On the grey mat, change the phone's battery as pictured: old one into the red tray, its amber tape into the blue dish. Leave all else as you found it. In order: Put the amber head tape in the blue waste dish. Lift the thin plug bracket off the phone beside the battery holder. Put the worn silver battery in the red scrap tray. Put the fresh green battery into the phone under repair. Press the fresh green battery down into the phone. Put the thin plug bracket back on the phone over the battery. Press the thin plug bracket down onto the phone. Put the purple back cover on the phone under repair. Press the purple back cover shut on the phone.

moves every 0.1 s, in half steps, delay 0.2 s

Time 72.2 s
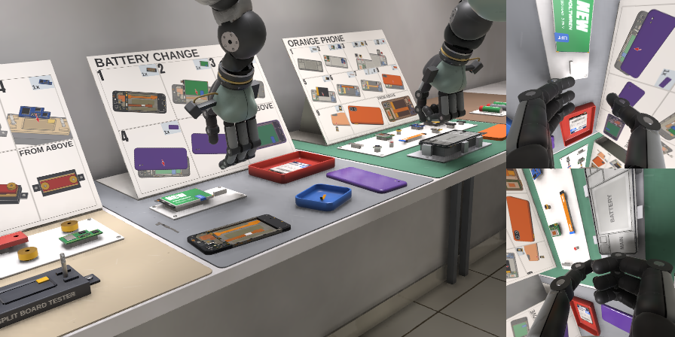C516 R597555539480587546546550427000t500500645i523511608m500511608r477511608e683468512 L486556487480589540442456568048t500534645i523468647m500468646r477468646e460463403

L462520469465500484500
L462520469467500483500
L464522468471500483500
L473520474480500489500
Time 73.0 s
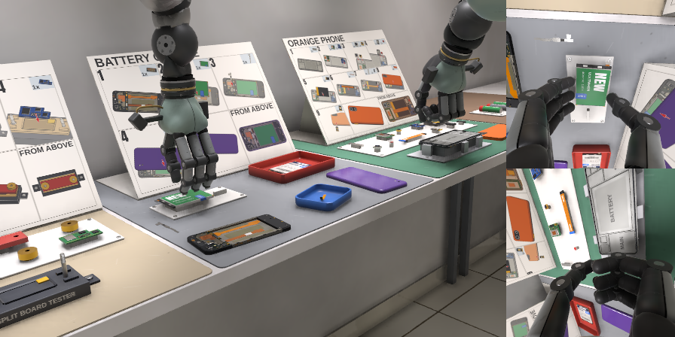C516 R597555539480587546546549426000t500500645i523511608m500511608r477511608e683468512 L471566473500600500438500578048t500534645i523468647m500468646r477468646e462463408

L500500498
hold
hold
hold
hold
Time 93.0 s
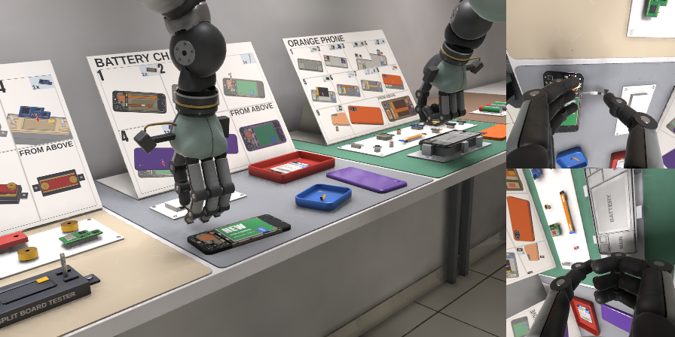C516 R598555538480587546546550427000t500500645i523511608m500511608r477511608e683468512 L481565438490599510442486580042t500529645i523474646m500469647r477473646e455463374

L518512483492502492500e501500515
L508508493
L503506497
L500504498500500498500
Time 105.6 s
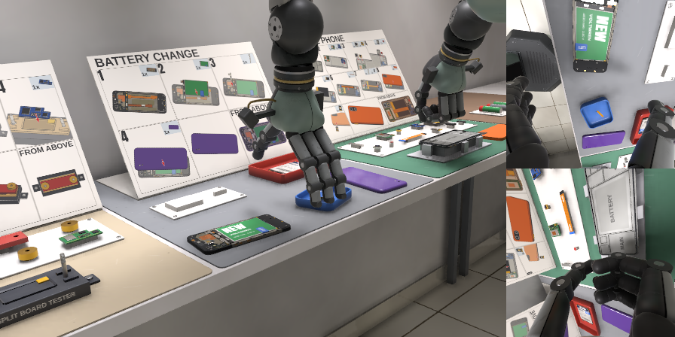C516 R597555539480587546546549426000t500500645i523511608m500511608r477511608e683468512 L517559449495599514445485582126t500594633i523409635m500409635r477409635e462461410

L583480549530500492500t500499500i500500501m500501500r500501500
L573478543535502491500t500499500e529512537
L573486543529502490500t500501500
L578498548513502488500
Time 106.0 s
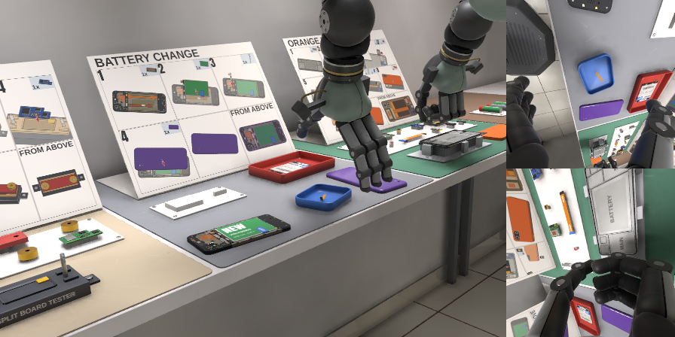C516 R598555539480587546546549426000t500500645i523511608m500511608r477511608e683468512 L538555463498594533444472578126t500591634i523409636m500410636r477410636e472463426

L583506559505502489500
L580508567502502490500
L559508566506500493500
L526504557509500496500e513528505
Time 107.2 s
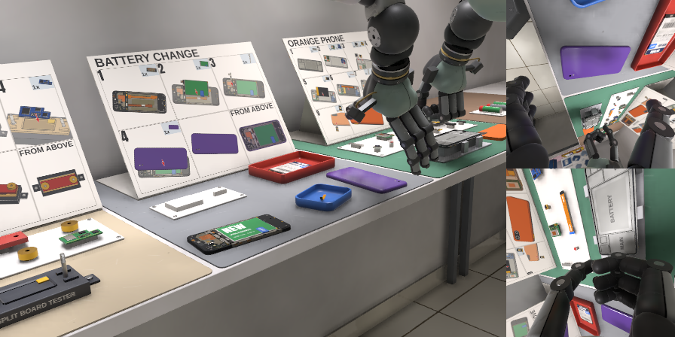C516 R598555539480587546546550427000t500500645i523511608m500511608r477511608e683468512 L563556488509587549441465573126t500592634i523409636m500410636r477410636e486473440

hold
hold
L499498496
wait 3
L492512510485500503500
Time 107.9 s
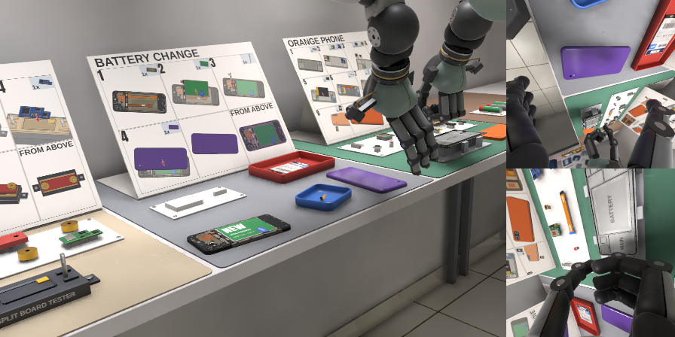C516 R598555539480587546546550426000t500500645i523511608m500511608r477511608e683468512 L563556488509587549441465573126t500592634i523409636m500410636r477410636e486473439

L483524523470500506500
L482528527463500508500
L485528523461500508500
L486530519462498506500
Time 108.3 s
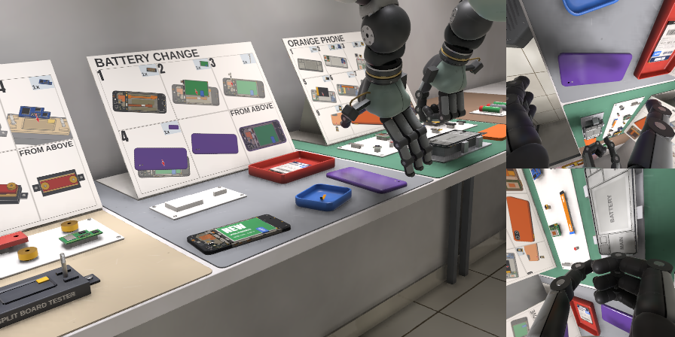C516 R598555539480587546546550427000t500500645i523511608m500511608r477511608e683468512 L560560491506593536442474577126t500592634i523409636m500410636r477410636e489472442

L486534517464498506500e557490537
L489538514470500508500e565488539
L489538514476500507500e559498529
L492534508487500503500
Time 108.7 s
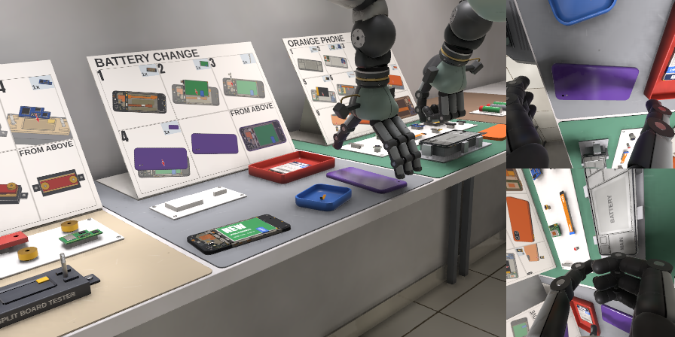C516 R598555539480587546546549426000t500500645i523511608m500511608r477511608e683468512 L558566495502599511443492582126t500592634i523409636m500410636r477410636e499470449

L495528503
L496522499
L498518500
L500510498500500500500
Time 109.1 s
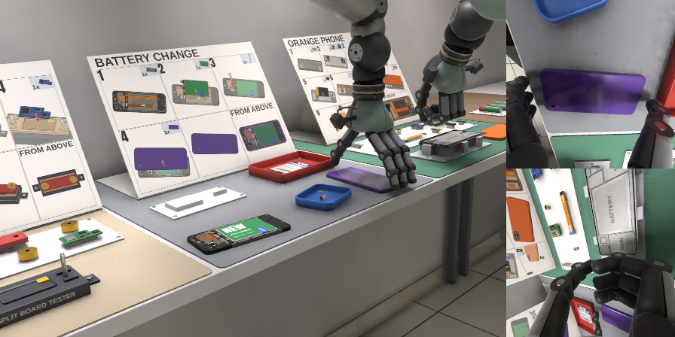C516 R598555539480587546546550426000t500500645i523511608m500511608r477511608e682468512 L556575497500600500443500582126t500592634i523409636m500410636r477410636e507471453

L500502498
hold
hold
L498502498t500497502i500504503r500500501
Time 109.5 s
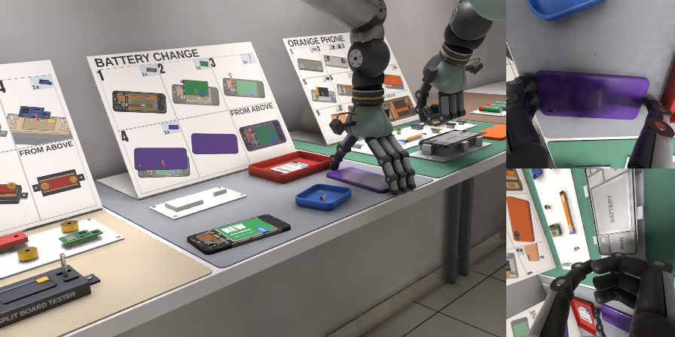C516 R598555539480587546546550427000t500500645i523511608m500511608r477511608e682468512 L556577497500600499443500582126t500592634i523409636m500410636r477410636e508473453

L498504498t500494504i500508505m500503503r500503503
Lt500491507i500511507m500507506r500507506
Lt500488508i500514509m500511508r500511508
Lt500486508i500515509m500513508r500514508
Lt500488506i500510505m500515508r500516508
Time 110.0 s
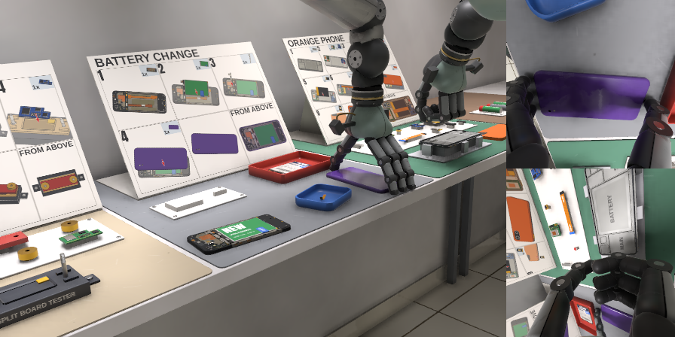C516 R598555539480587546546550427000t500500645i523511608m500511608r477511608e682468512 L556577497500600499443501582126t500591635i523410637m500410636r477410636e508473453

Lt500491505i500512506m500509505r500510505
Lt500497501i500507503m500504502r500504502
Lt500494504i500508504m500506503r500506503
Lt500489506i500510505m500509504r500508504
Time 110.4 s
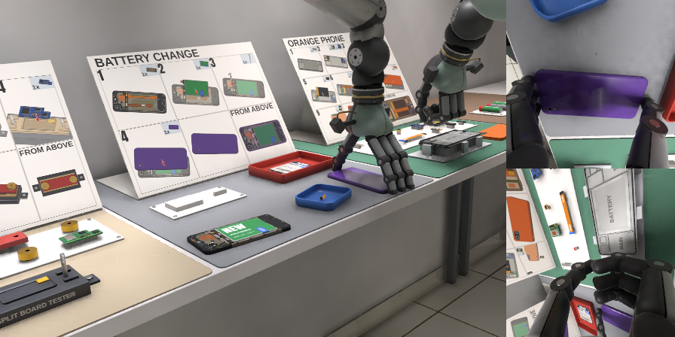C516 R598555539480587546546550427000t500500645i523511608m500511608r477511608e682468512 L556576497500600499443501582126t500587638i523414641m500414640r477414640e508473453

L496502499t500486507i500512506m500511505r500510505
L496494499
L496480499t500487506i500512505r500510504
L498468498t500487506r500509504
L501474496
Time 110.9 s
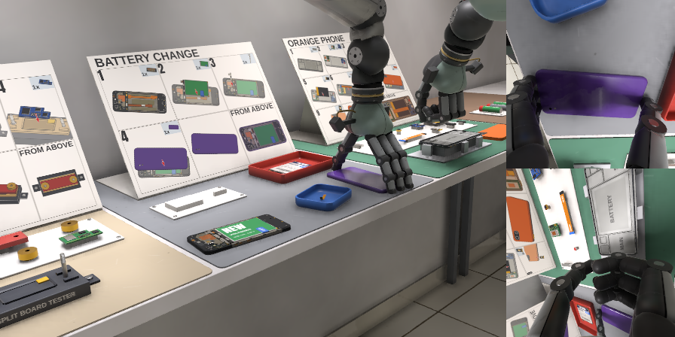C516 R598555539480587546546549426000t500500645i523511608m500511608r477511608e682468512 L556575497500600499443501582126t500585640i523416642m500416641r477416641e508473453

Li500509504m500507503r500506503
hold
hold
L487466483518518500500
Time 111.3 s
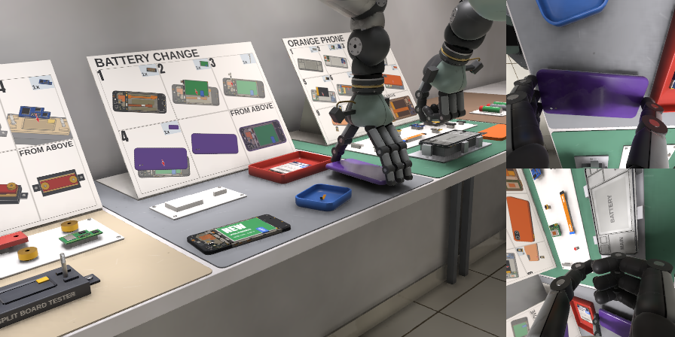C516 R598555539480587546546550427000t500500645i523511608m500511608r477511608e682468512 L556571497500600500443500582126t500586639i523417642m500417642r477417642e507470453

L477434466535536499500
L467430454543540501500
L463442447546538506500
L454452437542542513500
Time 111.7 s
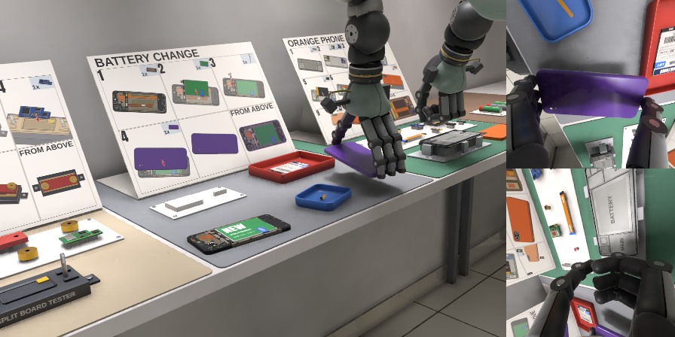C516 R598555539480587546546549426000t500500645i523511608m500511608r477511608e682468512 L553562494501599517458485589126t500586639i523417642m500417642r477417642e497465449

L446460427536546522500
L434474416522550529500t500485507e433470430
L426492410502552535500
L427510412484550533500
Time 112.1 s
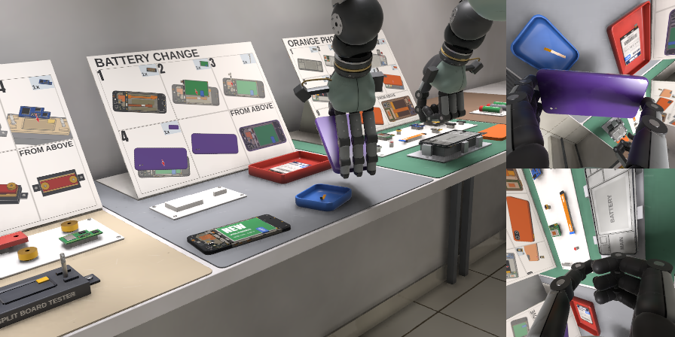C516 R598555539480587546546549426000t500500645i523511608m500511608r477511608e683468512 L542552480499589546493454589126t500586639i523417642m500417642r477417642e478458434

L432526418470544526500
L434538418459542520500
L436540416454542514500
L435538412458546507500e471494445
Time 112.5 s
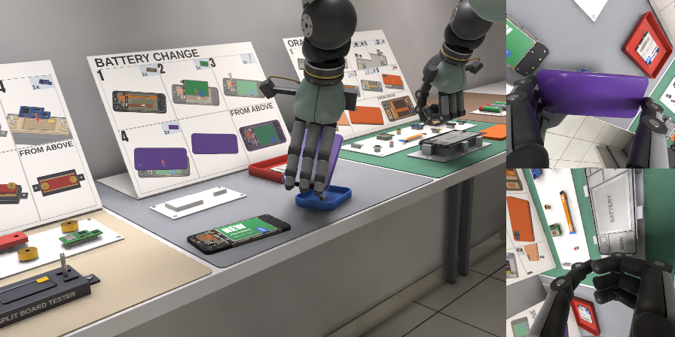C516 R598555539480587546546550426000t500500645i523511608m500511608r477511608e683468512 L526556461495594534535470589126t500586639i523417642m500417642r477417642e468454420

L432536407461550502500e465506425
L432530407472550498500e460524401
L436526410482550496500e465536382
Re495498503 L448520429490540498500e477530399
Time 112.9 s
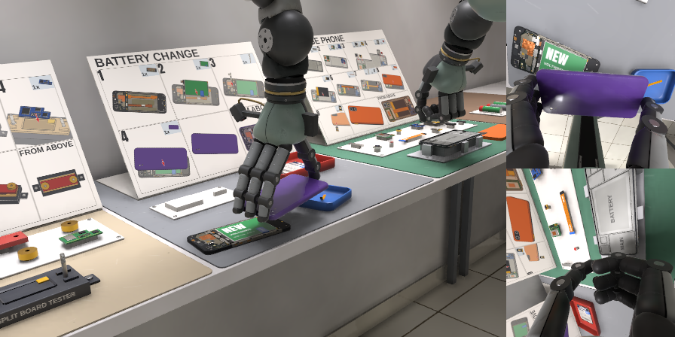C516 R598555539480587546546549426000t500500645i523511608m500511608r477511608e683468512 L514564444497600509562495578126t500586639i523417642m500417642r477417642e461453407

L465512453496528499500
L482508478498514502500t500484507i500508504r500505502
L495510493
L500506500
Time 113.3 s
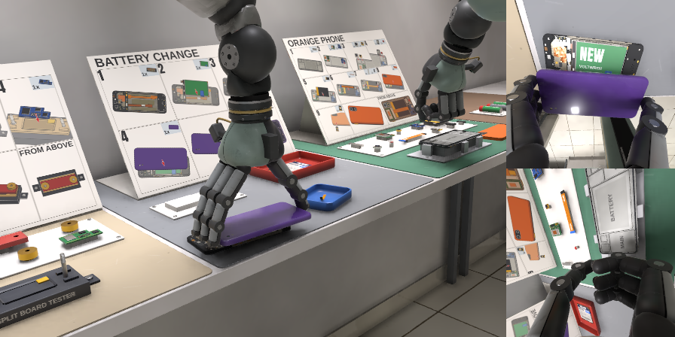C516 R597555538480587546546550427000t500500645i523511608m500511608r477511608e682468512 L502568428500600501583499556126t500586639i523417642m500417642r477417642e456459386

L500504498
Li500510504r500507503
L502500498
L502500498
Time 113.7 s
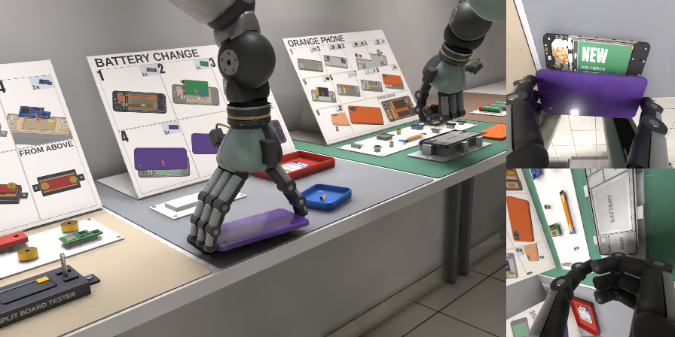C516 R597555539480587546546549426000t500500645i523511608m500511608r477511608e682468512 L502570427500600500583500555126t500585639i523416642m500416641r477416641e456460385

hold
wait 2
L500500498
L500500498502502500500
hold
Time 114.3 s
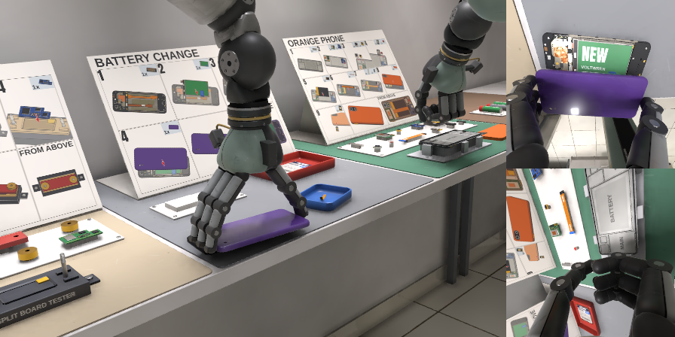C516 R597555539480587546546549426000t500500645i523511608m500511608r477511608e682468512 L502570427500600500583500555126t500585639i523416641m500416641r477416641e456460385

L500498498500500500500
hold
L500498502
L495500511502500498500
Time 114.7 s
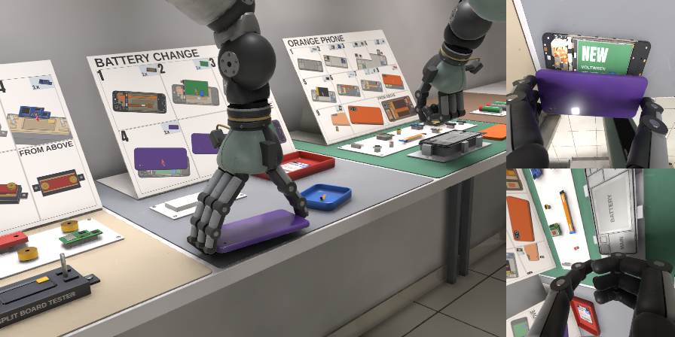C516 R597555539480587546546550427000t500500645i523511608m500511608r477511608e682468512 L502570427500600500584500555126t500585639i523416641m500416641r477416641e456460385

L487504520504500499500
L485504523504500499500
L484504527504500499500
L484504527506500501500
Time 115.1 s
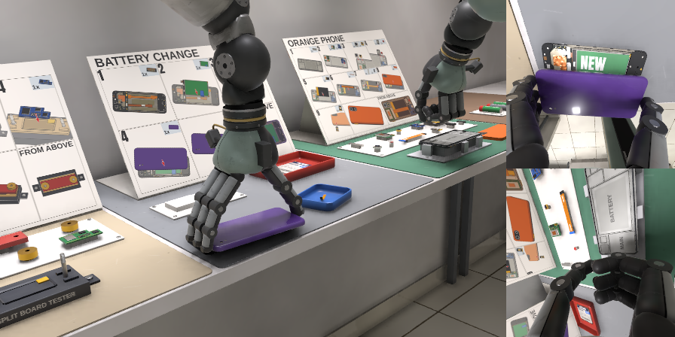C516 R597555539480587546546550426000t500500645i523511608m500511608r477511608e682468512 L500571431500600502584499555126t500585639i523416641m500416641r477416641e456460385

L484504525506500501500
L488506516
L497510505
L500508500
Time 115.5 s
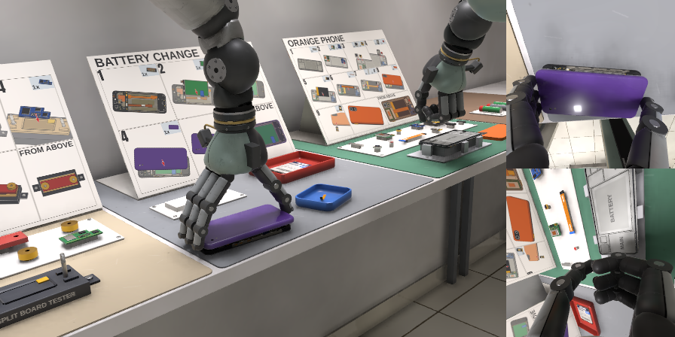C516 R597555539480587546546549426000t500500645i523511608m500511608r477511608e682468512 L496572437500600506584497555126t500585639i523416641m500416641r477416641e456461385

L502506500
L502502502
L502500502
L502500502498500500500
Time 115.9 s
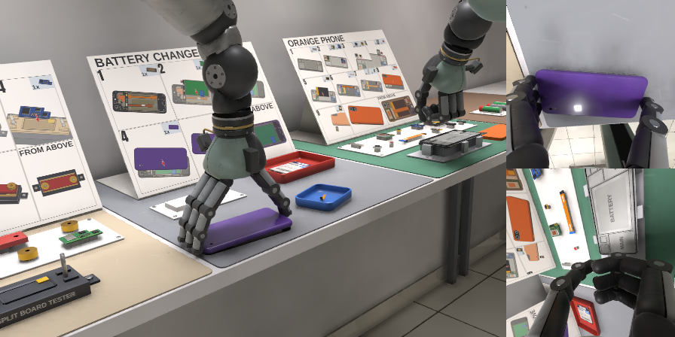C516 R597555539480587546546550427000t500500645i523511608m500511608r477511608e682468512 L496574437500600506584497555126t500585639i523416641m500416641r477416641e456462386

L502502502496500499500
L502504500494500499500
L502504500492500498500
hold
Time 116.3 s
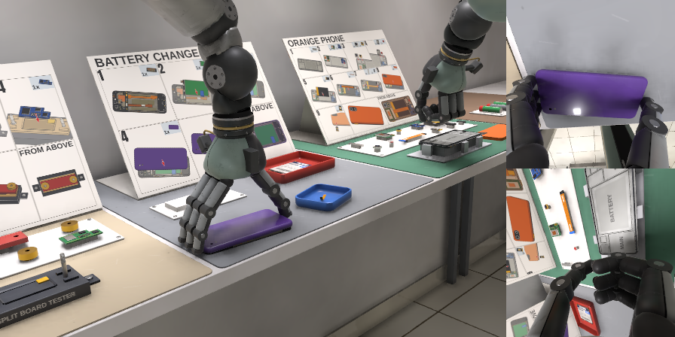C516 R597555539480587546546550427000t500500645i523511608m500511608r477511608e682468512 L496575438501600504584497555126t500585639i523416641m500416641r477416641e456462388

L500500500
hold
hold
L500500498500500500500t500487506i500508504m500506503r500505503
Lt500495502i500503501m500502501r500502501
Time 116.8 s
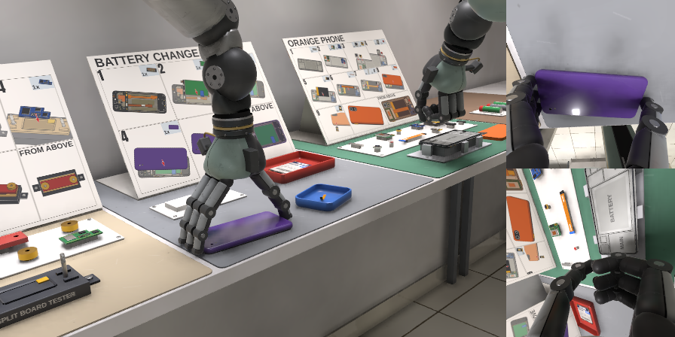C516 R597555539480587546546550427000t500500645i523511608m500511608r477511608e682468512 L496575438501600501584499555126t500585639i523416641m500416641r477416641e457462391

Lt500501500i500499500m500499500r500500499
Lt500501500r500500499
L502500498500500500500t500501499i500499499m500499499r500499499
hold
Lt500502498i500498498m500498498r500497499
L500498498t500506495i500493494m500494495r500494496
Li500494495m500495496
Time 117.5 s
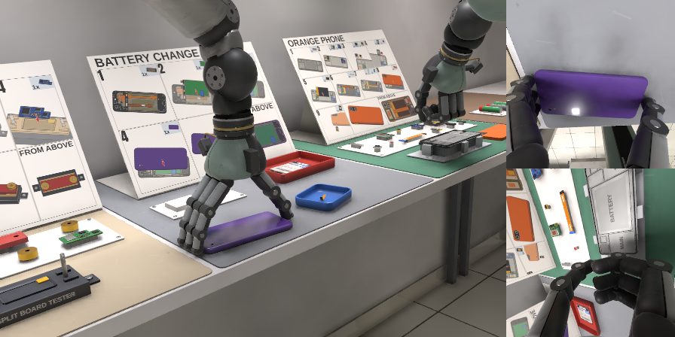C516 R597555539480587546546549426000t500500645i523511608m500511608r477511608e682468512 L496575438501600500584499555126t500587638i523414640m500414640r477414639e457462391

Lt500504497i500497497r500498497
Lm500499499r500500499
Li500501501
hold
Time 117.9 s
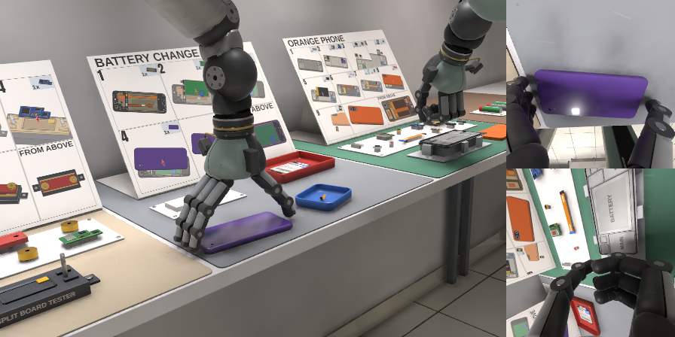C516 R597555539480587546546550427000t500500645i523511608m500511608r477511608e682468512 L496575438501600500584499555126t500592634i523409635m500409636r477410636e457462391

L500494498
L500488498
L502478500
L506470501500500498500
L522466511506500489500e497482487
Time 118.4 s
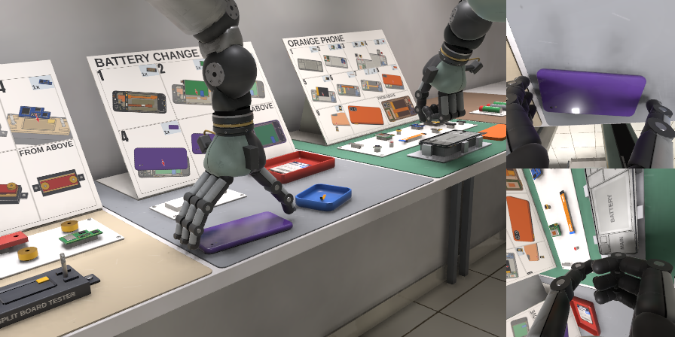C516 R597555539480587546546549426000t500500645i523511608m500511608r477511608e682468512 L496574438501600500584499555126t500592634i523410636m500409636r477410636e456462390

L538470523513500478500
L543474526516500473500
L542478524519500471500
L542480525519500469500
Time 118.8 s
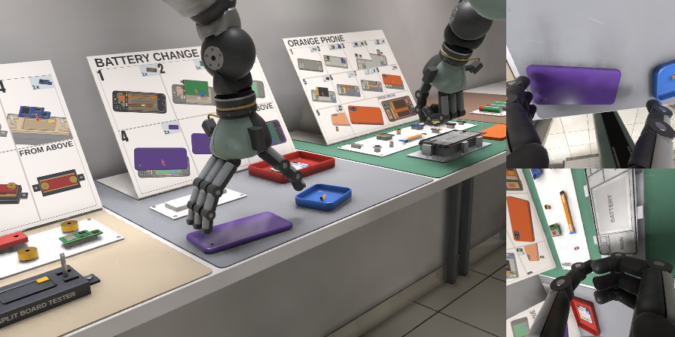C516 R597555539480587546546549427000t500500645i523511608m500511608r477511608e682467512 L502567442512599507583486554126t500592634i523410636m500409636r477410636e456459387

L542486524519500469500
L533494519515500477500
L524504513509500486500
L513510507506500493500
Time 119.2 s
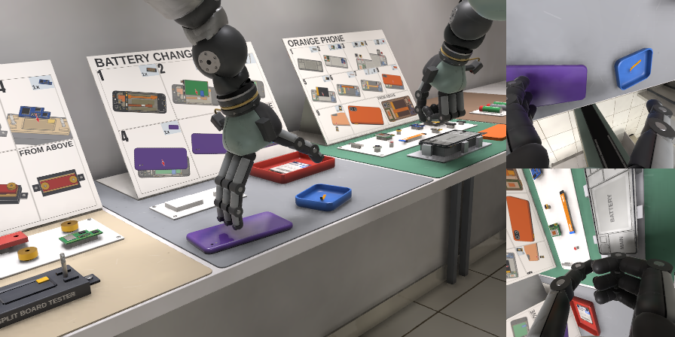C516 R597555538480587546546549427000t500500645i523511608m500511608r477511608e682468512 L510563447530593519578464551126t500592634i523410636m500409636r477410636e455461378

L506516501
L502518498
L500524498
L498528498m500501501r500500501
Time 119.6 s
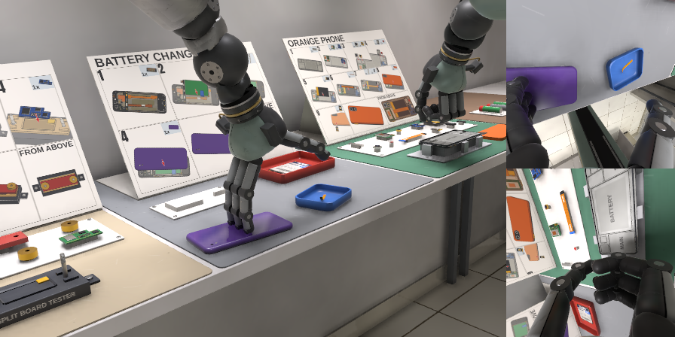C516 R598555538480587546546550427000t500500645i523511608m500511608r477511608e682467512 L514565450535591523576458550126t500592634i523409635m500409635r477410635e455463377

L499526496i500502501m500502501
L497526495
Lm500503502
Li500503501
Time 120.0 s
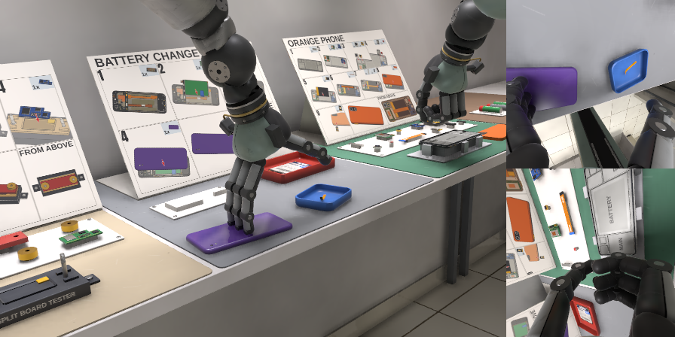C516 R598555539480587546546550426000t500500645i523511608m500511608r477511608e682468512 L514566450532592521577462551126t500592634i523408635m500408635r477409635e455463380

Li500503502
L497520493t500502498i500500501m500500501r500498499
L497508493t500505496i500495498m500495498r500493497
L496492491509502488500t500508493i500490494m500490494r500488493
L485486484503502495500t500508492i500487491m500487491r500488492
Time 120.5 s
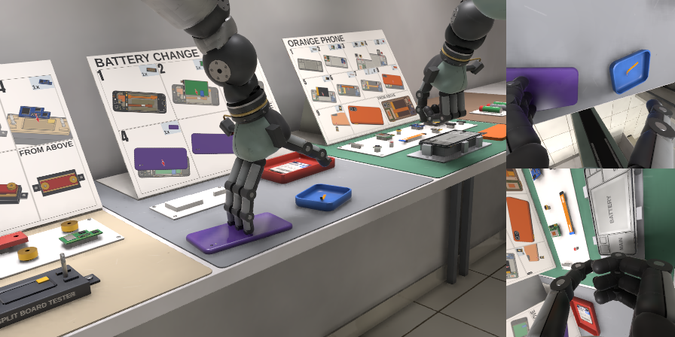C516 R598555539480587546546550426000t500500645i523511608m500511608r477511608e682468513 L514566450531593520577463552126t500593634i523409635m500409635r477410636e455463382

L474484478497502505500t500506494i500492494m500490492r500494496e497480485
L467494474490500516500i500497498m500497497r500499498e498476508
L467504474487500522500r500501500e501488523
L466510476484500525500m500499500e502490537
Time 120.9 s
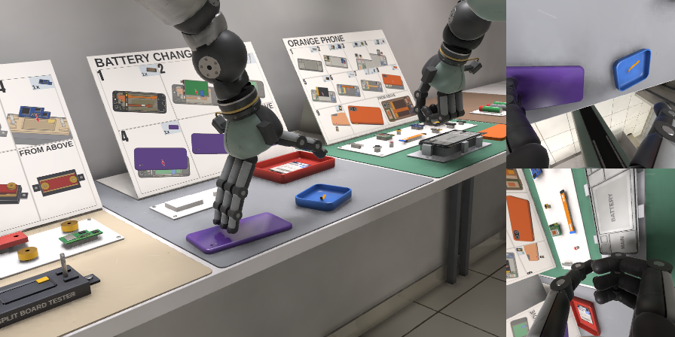C516 R597555539480587546546549427000t500500645i523511608m500511608r477511608e682468512 L510564448531593519578463551126t500600626i523399629m500397628r477397628e455461378

L466512478484500527500m500499499r500499499
L469510481487502524500
L475508482490500518500
L479504485491500514500
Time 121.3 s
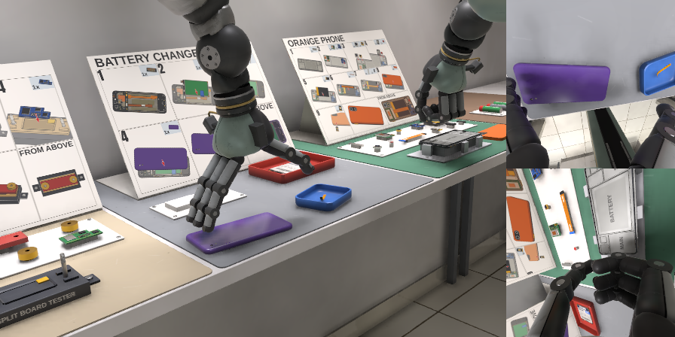C516 R597555539480587546546550426000t500500645i523511608m500511608r477511608e682468512 L503566442514599509582484554126t500602625i523397628m500397628r477399630e455459384

L484502488494500511500
L490502490497500505500
L492500490497500503500
L493500492
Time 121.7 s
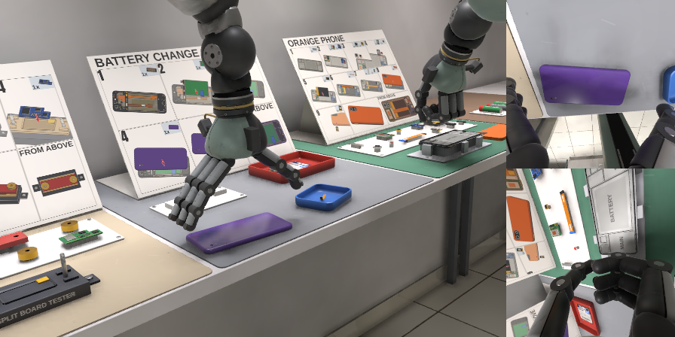C516 R597555539480587546546550427000t500500645i523511608m500511608r477511608e682468512 L498568439503600502583496555126t500602625i523397628m500399630r477399630e456458389

L497500497500500502500
hold
hold
hold
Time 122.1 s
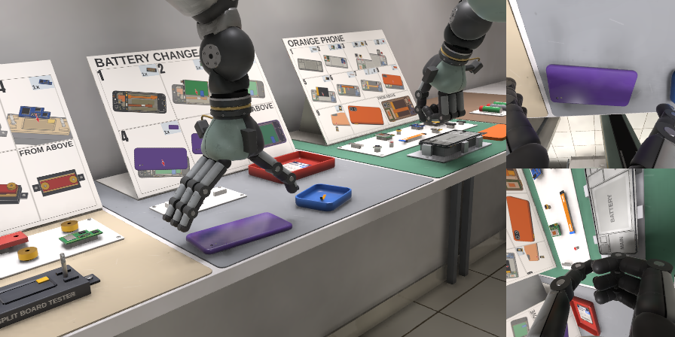C516 R597555539480587546546550427000t500500645i523511608m500511608r477511608e682468512 L496568438501600500583499555126t500602625i523397628m500399630r477399630e456458389

hold
hold
L502498498
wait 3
L486466499505500505500
L470432497510500510500
L456422494511500515500
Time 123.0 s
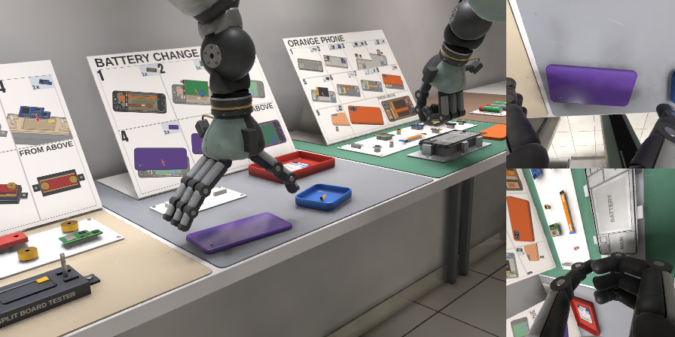C516 R597555539480587546546549426000t500500645i523511608m500511608r477511608e682468512 L496568438501600500584499555126t500602625i523397628m500399630r477399630e456458389

L450426493511500515500
L447430497512500513500
L447434499512500513500
L458446497508500510500
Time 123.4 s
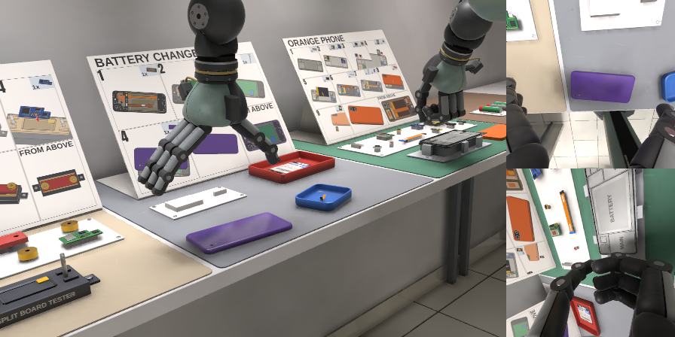C516 R597555538480587546546550427000t500500645i523511608m500511608r477511608e683468512 L487553437492599508584502555126t500602625i523397628m500399630r477399630e455451377

L472462498505500507500
L486478499e502490492
L496490499e500490500
L500496500
